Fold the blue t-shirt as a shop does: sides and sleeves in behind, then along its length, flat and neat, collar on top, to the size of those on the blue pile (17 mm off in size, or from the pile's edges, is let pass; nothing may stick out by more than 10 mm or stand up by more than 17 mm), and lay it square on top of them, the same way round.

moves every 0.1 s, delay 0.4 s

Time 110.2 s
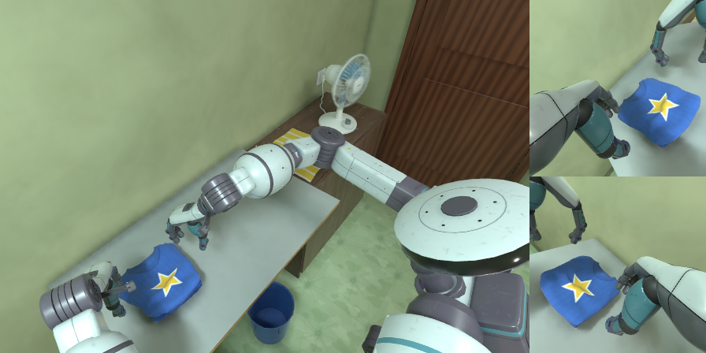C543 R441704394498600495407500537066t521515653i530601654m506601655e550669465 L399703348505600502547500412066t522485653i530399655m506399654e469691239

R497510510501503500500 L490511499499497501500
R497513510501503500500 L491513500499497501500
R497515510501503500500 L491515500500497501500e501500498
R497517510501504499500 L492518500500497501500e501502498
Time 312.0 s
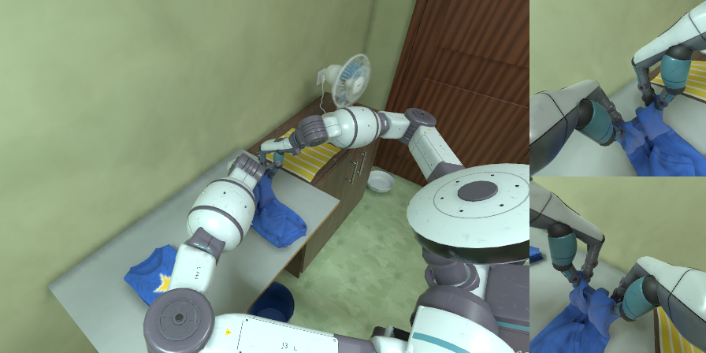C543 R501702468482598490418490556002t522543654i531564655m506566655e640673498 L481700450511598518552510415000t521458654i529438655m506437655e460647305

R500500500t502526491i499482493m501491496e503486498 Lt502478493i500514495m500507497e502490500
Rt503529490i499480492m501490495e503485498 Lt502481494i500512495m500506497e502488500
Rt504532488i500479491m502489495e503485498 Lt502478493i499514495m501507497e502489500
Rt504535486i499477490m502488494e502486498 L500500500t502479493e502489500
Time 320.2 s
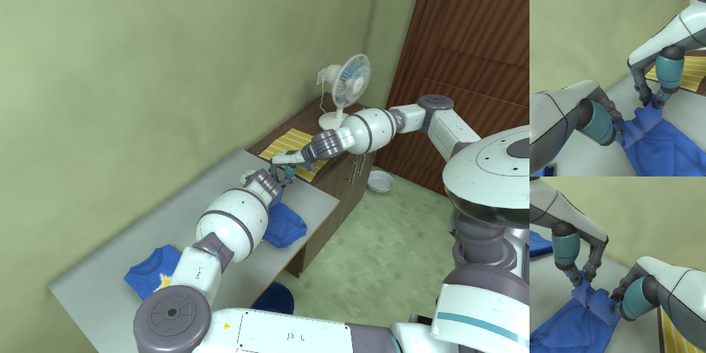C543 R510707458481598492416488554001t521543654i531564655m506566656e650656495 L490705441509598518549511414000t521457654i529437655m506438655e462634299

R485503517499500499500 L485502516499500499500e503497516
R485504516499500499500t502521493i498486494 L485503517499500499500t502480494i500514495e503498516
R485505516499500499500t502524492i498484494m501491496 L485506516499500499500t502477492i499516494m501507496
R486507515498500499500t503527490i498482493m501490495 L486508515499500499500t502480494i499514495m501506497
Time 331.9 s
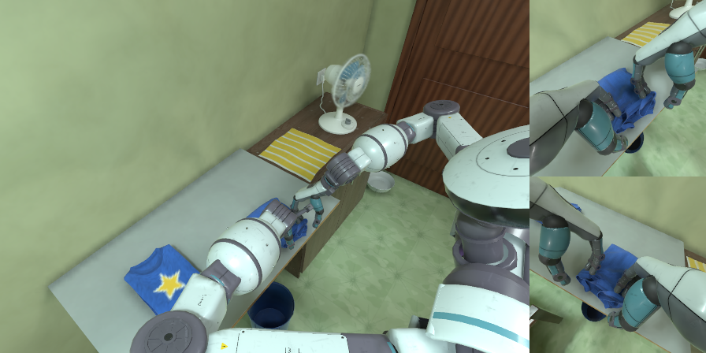C543 R538730432504595468417521552045t521525653i530591655m506591654e658661493 L515728412532595494548479415046t522475653i530409655m506409654e461641291

R505496496502500502500 L504496496502500502500
R503494497502500502500 L502494497502501502500
R502493498502500502500 L502493497502500502500
R501490498503500502500 L501490498502500502500
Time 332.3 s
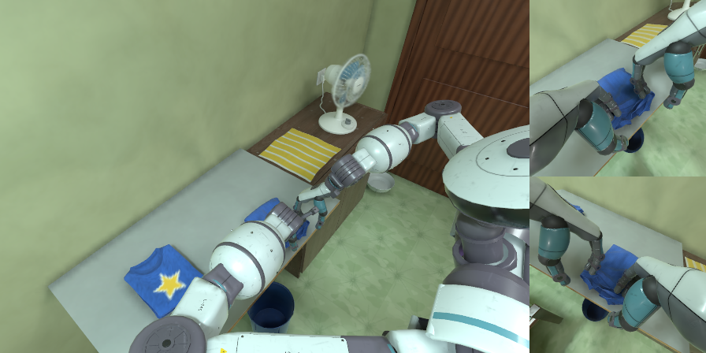C543 R540728429502595470417519552045t521525653i530591655m506591654e659660493 L518726409530595496548481415046t522475653i530409655m506409654e461641289

R502489498503500502500 L502488498502500502500
R501488498502500502500 L502487499503500502500
R501488499502499502500 L502488499503500502500
R501492500 L501489499502500502500e501492499
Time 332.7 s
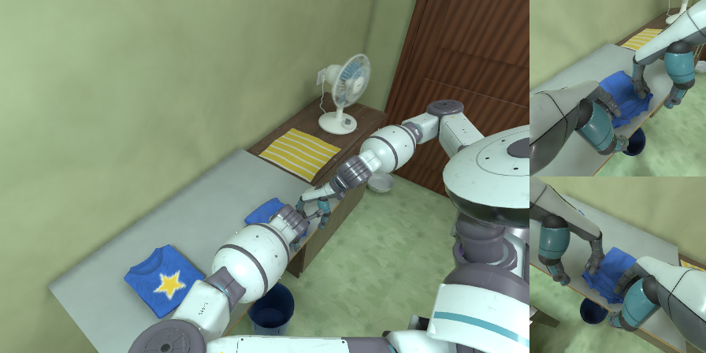C543 R542726428499596473417514553045t521525653i530591655m506591654e661660493 L519724408527596499549486414046t522475653i530409655m506409654e461640287

R500497500 L501490499501500502500
L500494500
hold
hold
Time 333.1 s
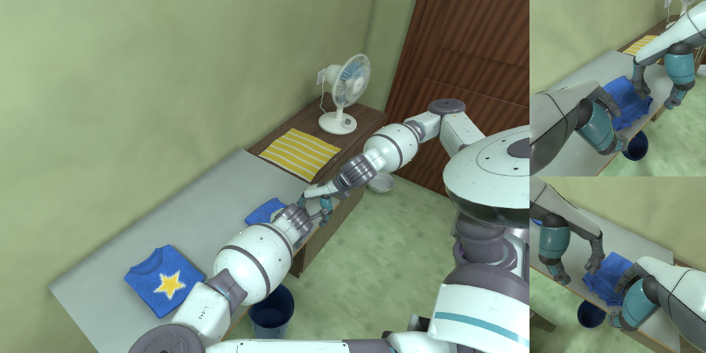C543 R542721428496597477416510553045t521525653i530591655m506591654e661659493 L519719408524597503549491413046t522475653i530409655m506409654e461639285

hold
R500499500
R500497500 L501501500
R500494500e502501498 Le500500500
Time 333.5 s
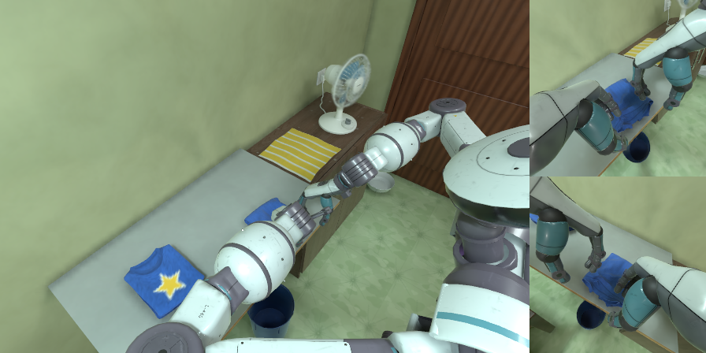C543 R542720428496597477416509553045t521525653i530591655m506591654e662658493 L520716407522597504549492413046t522475653i530409655m506409654e461637285

R500491501501500501500e503502497 L500501499e501496499
R500489501e503499497 Le502493499
R500487500e503496496 L501503499e503494500
R499482500e503492496 Le504491501
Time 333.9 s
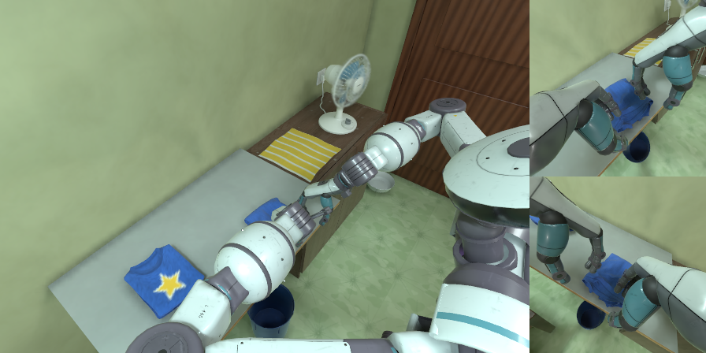C543 R542719428496597477416509553045t521525653i530591655m506591654e662658493 L520716407522597504549492413046t522475653i530409655m506409654e461637285

R500481500e503489495 Le504489501
R501481499e503488495 Le505489501
R500478500e504485495 Le506487500
R500478500500501501500e504484494 Le507487500
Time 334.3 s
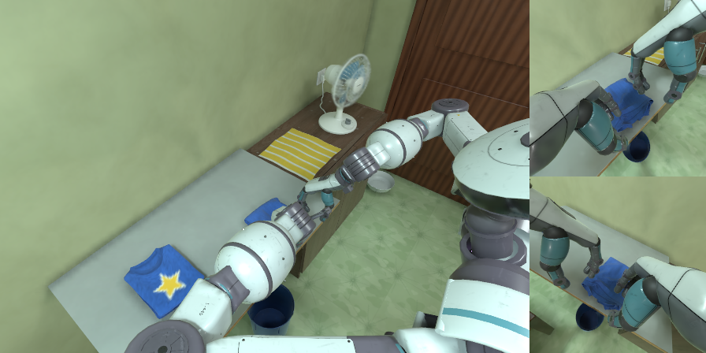C543 R542713428495597478416508553045t521525653i530591655m506591654e663658491 L520716407522597504549492413046t522475653i530409655m506409654e462634285

R500478500e504484494 Le508487500
R500478500500500500500e504484494 Le509486500
R500480500e504484493 Le510485500
R500482500e505484492 Le511484500
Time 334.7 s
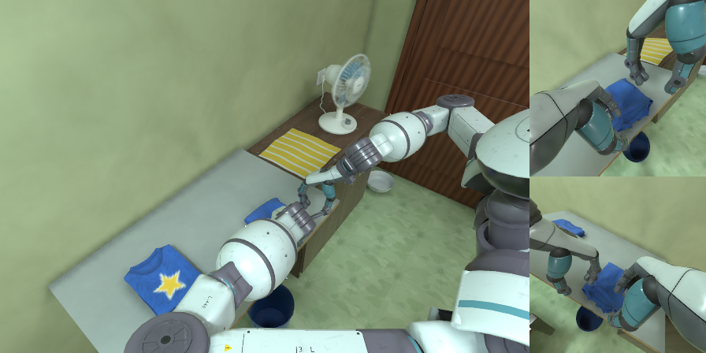C543 R542704428495597478416508553045t521525653i530591655m506591654e664652489 L520716407522597504549492413046t522475653i530409655m506409654e464629286

R500485500e505487493 L500500500e511485500
R501488499e504491493 L501500500501500500500e509488500
R501491500e503494494 Le508491499
R500493500e503497495 L499498500
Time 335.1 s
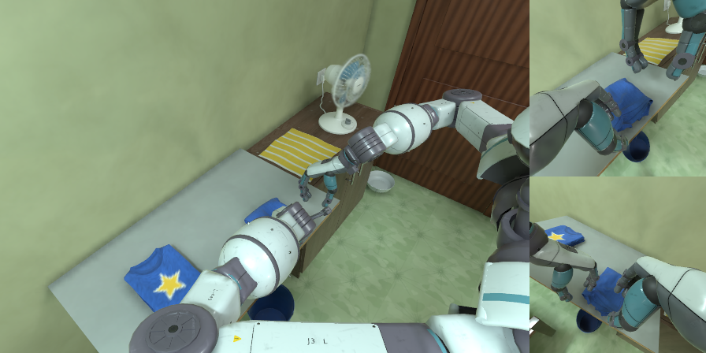C543 R542695428495597478416508553045t521525653i530591655m506591654e666645487 L520716407522597504549492413046t522475653i530409655m506409654e468623286

R500496500500500499500e501501496
R501501500e500504497
Re501503499
hold
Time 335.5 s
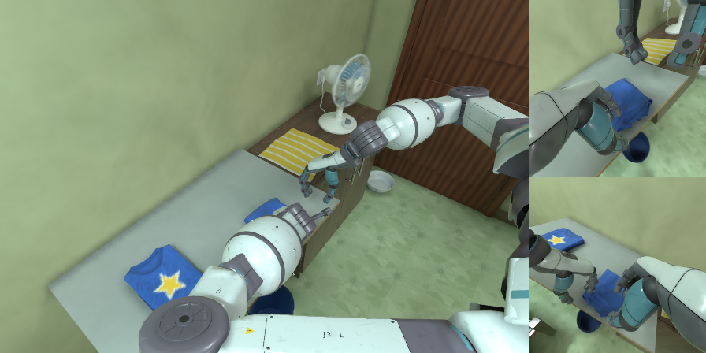C543 R542690428495597478416508553045t521525653i530591655m506591654e668641484 L520716407522597504549493413046t522475653i530409655m506409654e472617286

hold
hold
L500499500501500501500t500501500i500499500m500499500
L501499499t500504500i500496500m500496500
